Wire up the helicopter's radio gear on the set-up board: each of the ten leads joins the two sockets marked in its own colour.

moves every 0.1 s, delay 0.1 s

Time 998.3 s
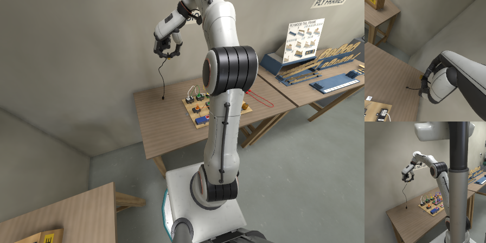C554 R482578416497598517402500483003t525549654i526582656m509564589r485561580l469559572e527539316

hold
hold
hold
hold
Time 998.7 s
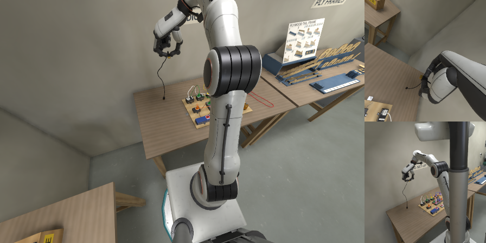C554 R482578416497598517401500483003t525549654i526582656m509564589r485561580l469559572e527538316

R503497490
R506495480
R509492469
R512491460499499500500
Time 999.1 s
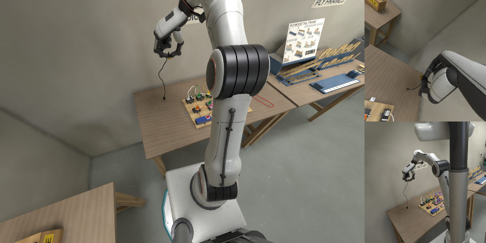C554 R484576408497598517401500483003t525549654i526582656m509564589r485561580l469559572e528534307

R513490454498499499500
R514490451497498499500
R516490449496498499500
R518492447495498499500
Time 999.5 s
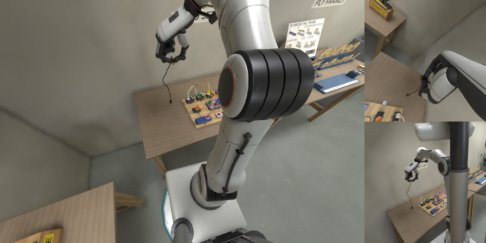C554 R489573390497599515402500481003t525549654i526582656m509564589r485561580l469559572e530530293

R520498447494498499500
R523506449493497498500
R527519458493497498500t499507497
R529532469493497498500
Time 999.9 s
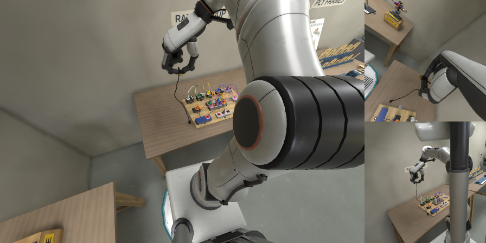C554 R499574368499600509403501478003t525549654i526582656m509564589r485561580l469559572e531528275

R529542483493497498500
R528548494493497498500
R527551502493497498500
R526550506494498498500
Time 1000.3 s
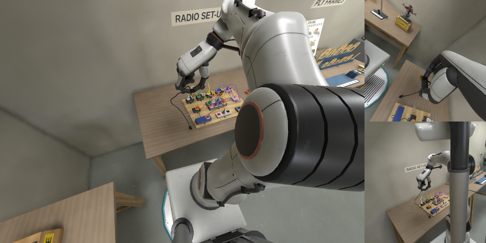C554 R511593361500600500404500473002t524549654i526582656m509564589r485561580l469559572e531528271

R525551509495498498500
R524550511495497498500
R524551513496497498500
R524550514497497498500
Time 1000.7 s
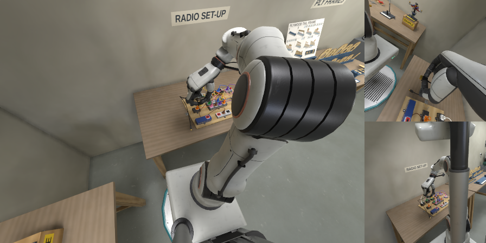C554 R523619365502600490405499470002t524549654i526582656m509564589r485561580l469559572e534529288

R523550514497497498500
R522551514497498498500
R520551514498498498500
R517552512499498498500
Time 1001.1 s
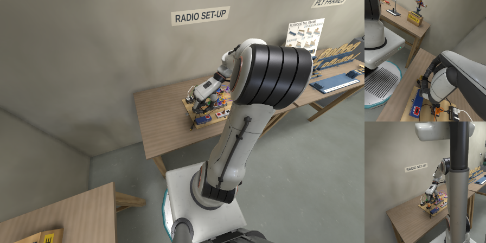C554 R532639370504599485406498467002t524549654i526582656m509564589r485561580l469559572e537533302

R512550510500499498500
R507545507
R503536505
R501525503
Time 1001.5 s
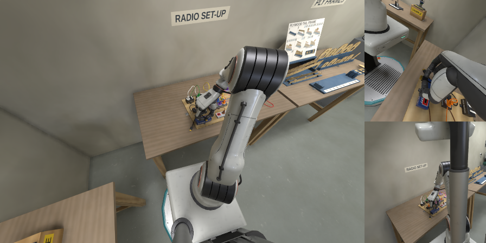C554 R536662374505598482406499466002t524549654i526582656m509564589r485561580l469559572e542541319

R500511502
R500502500
hold
hold
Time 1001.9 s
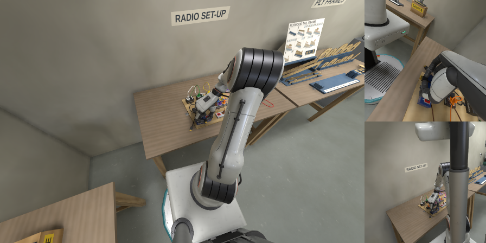C554 R537665375506598483406500466002t524549654i526582656m509564589r485561580l469559572e543542321

hold
Rt502507497
hold
R499500500
hold
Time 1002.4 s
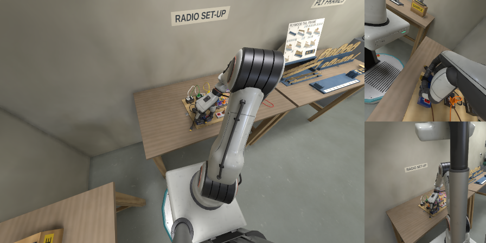C554 R537665375506599484406500466002t525549654i526582656m509564589r485561580l469559572e543542320

hold
R500499499
hold
R500502498t500506498
R500508497
R501511497i501494497
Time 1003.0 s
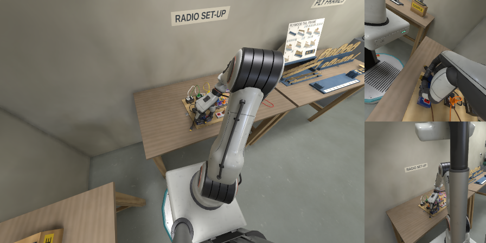C554 R536665375506599484406500466003t525549654i526582656m509564589r485561580l469559572e543542321

R501510498t501505498
R500507499
R500505499
R500504500
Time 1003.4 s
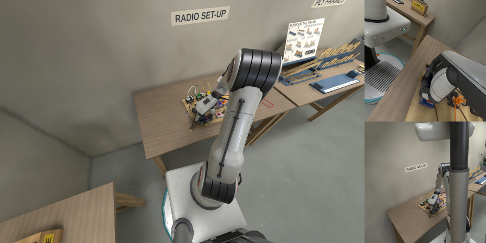C554 R537670374506599484406500466003t525549654i526582656m509564589r485561580l469559572e543543323

R500504500
R499503500
R499503499
hold
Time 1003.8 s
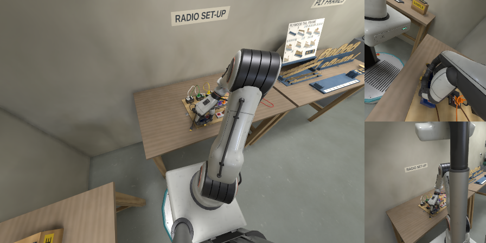C554 R537671374506599484406500466003t525549654i526582655m509564589r485561580l469559572e543544323

hold
hold
Rt500511496i502490496m500500502r500500501l501500501
R500501499t501519491i503483491
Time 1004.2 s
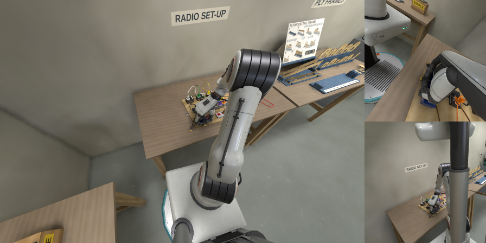C554 R537672374506599484406500466003t525549654i526582655m509564589r485561580l469559572e543544323

R500499499t502523489i504480488m500500501
R500495498m500500499r500500499
R501489496i504479488l500500499
R502482495
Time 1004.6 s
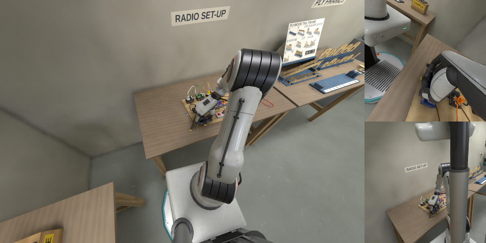C554 R537671374506599484406500466002t525550654i527582656m509564591r486561581l469559573e543543323

R502475497501500500500t503522489m500500499r500501499
R501472500503500501500
R503472503510500504500
R505474504517501506500
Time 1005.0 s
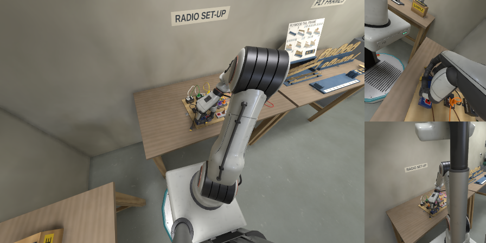C554 R537661373505599487406501466001t524550654i528582656m509564589r486561580l469559572e542539316

R507480505521501507500
R507488507524501508500
R507496508523501508500
R507499508522501507500
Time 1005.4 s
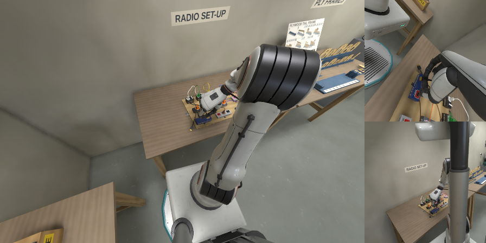C554 R540652379493597522405501468001t524550654i528582656m509564589r486561580l469559572e541532299

R507502508521501507500
R506504508520501507500
R505507508520501506500
R505509507519501506500
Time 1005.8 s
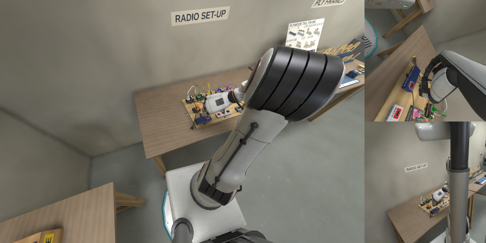C554 R542653384484584551405500470001t524550654i528582656m509564589r486561580l469559572e543531296

R504512506517500505500
R504514505515500504500
R502516503510501503500t504522489i502479487
R501515501
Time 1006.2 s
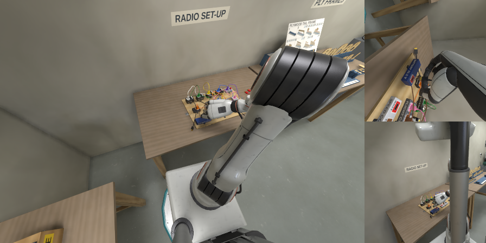C554 R544658388479568570404500471001t524550654i528582656m509564589r486561580l469559572e549534301

R500509500501500500500
hold
hold
hold
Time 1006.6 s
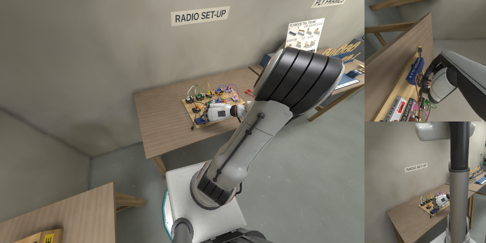C554 R544661388478566572404500471001t525550654i526582656m509564589r486561580l469559572e551535302

hold
hold
hold
R501504500504501506500
R502508500508503511500
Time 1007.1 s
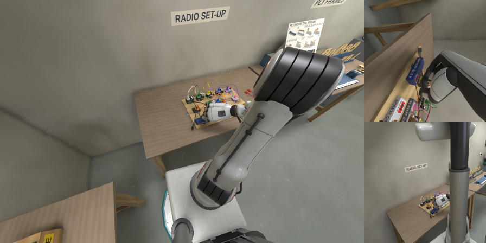C554 R544661388478567571404500471001t525550654i526582656m509564589r486561580l469559572e550535302

R502508500506502509500
R501505500
R500504500
R500504500
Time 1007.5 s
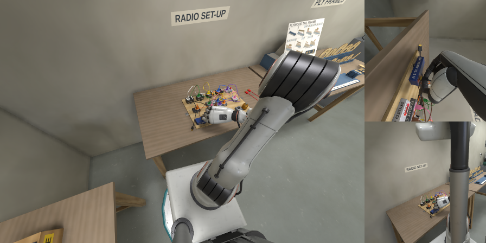C554 R544664389473558577404491473001t525550654i526582656m509564589r486561580l469559572e558539308

hold
R499502499
hold
hold
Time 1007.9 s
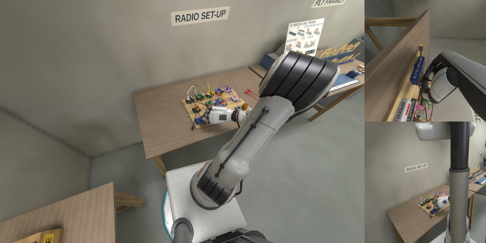C554 R544664389473558577404492473001t524550654i526582656m509564589r486561580l469559572e558539308

R500501499499503499500
R499502499498506499500
R499502500497505498500
R500502500496503499500
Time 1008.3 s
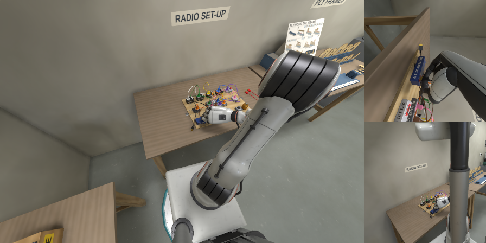C554 R544665389477559577403492477001t524550654i526582656m509564589r486561580l469559572e556538307

R501502500498498502500
R502503499501493505500
R502503499504491503500
R501503499505492498500
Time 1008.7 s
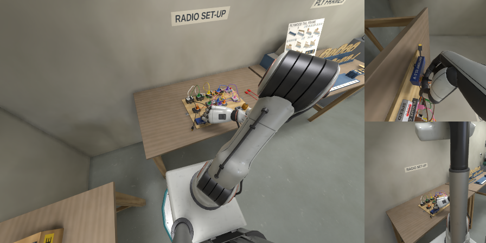C554 R544665389472560575404489473001t524550654i526582656m509564589r486561580l469559572e559540309

R499503499503496495500
R499503500500501494500
R500504500498505498500
R501504500497507502500
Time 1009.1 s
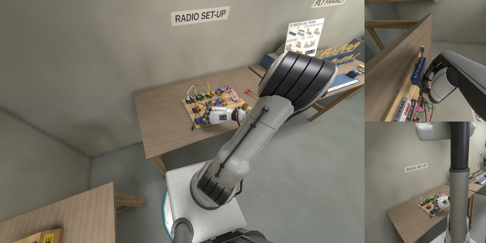C554 R544665389473559576405496469001t524550654i526582656m509564589r486561580l469559572e557539308

R501505500498504503500
R501505500500500501500
Rt507521490
R501505500
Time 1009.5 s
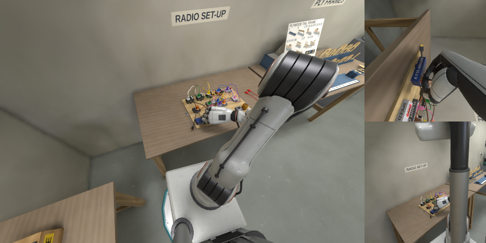C554 R544665389474560576404493473001t522551654i526583656m509564589r486561580l469559572e558539308

hold
Rt505522489i505478488
hold
hold
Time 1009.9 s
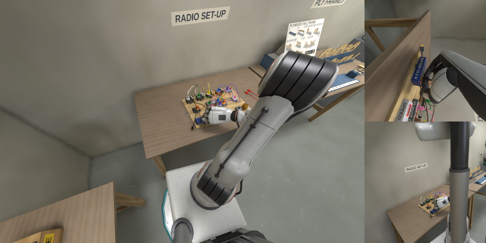C554 R544666389474560576404493473001t522551654i526583656m509564589r486561580l469559572e558539308

R501504501500502500500
R501504501500503500500
R502504501500499500500
R502505502500496500500
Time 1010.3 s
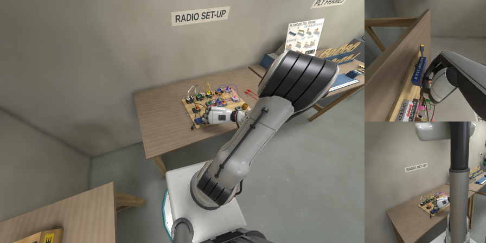C554 R544666389475560576404493475001t522551654i525583656m509564589r486561580l469559572e558539308

R502505502500500500500
R501505501500505500500
R502504501500502500500
R502504502500497500500
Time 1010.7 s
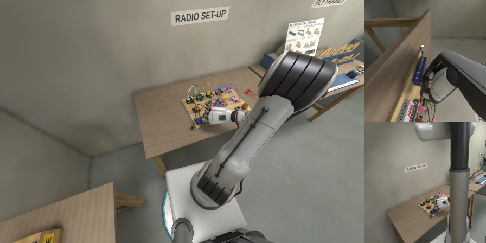C554 R544666389475560576404492475001t522551654i525583656m509564589r486561580l469559572e558539309

R502505501
R502505501500501500500
hold
hold
